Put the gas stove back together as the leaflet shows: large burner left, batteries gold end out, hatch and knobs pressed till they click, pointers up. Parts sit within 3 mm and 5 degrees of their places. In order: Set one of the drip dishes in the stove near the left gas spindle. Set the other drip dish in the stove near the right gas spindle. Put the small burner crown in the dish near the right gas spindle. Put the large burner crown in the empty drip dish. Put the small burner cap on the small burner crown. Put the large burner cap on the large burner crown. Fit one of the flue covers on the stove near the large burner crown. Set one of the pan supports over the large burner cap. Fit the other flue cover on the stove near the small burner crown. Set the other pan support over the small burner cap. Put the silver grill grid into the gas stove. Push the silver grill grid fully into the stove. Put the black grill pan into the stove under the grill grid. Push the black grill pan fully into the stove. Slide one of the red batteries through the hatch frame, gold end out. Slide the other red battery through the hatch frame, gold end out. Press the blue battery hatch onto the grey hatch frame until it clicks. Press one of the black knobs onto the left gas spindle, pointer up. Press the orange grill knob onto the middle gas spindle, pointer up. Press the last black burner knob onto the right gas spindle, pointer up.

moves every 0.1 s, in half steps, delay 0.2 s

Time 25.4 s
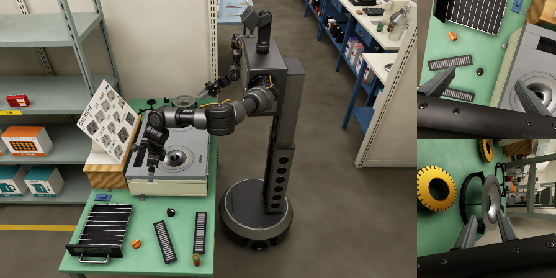C540 R471797716413541473463409484036e546714758 L431738476476597500499500600110e506659463

hold
hold
hold
hold
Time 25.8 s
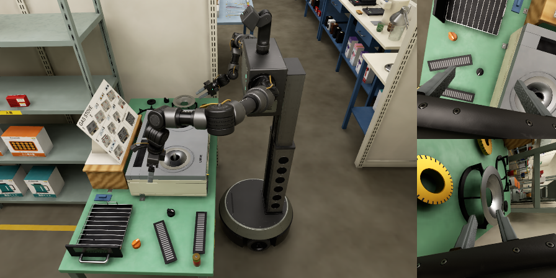C540 R470797718413543474459410487036e546712759 L431738476476597500499500600110e506659463

R498502498
hold
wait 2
R484508493
R468516487498500500500
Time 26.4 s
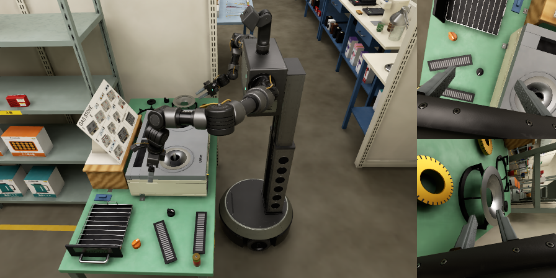C540 R470797718413543474459410487036e546713759 L431738476476597500499500600110e506659463

R460520485
R458518487
R462518487
R464518489
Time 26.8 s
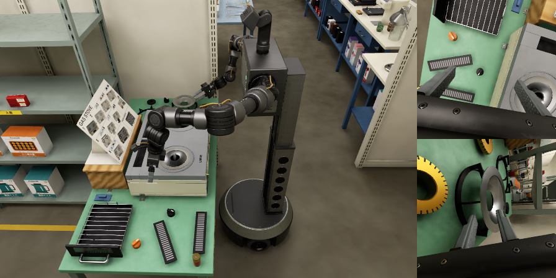C540 R464800715413542473460409488036e543716757 L431738476476597500499500600110e506659463

R470514491
R476510493
R488506498
hold
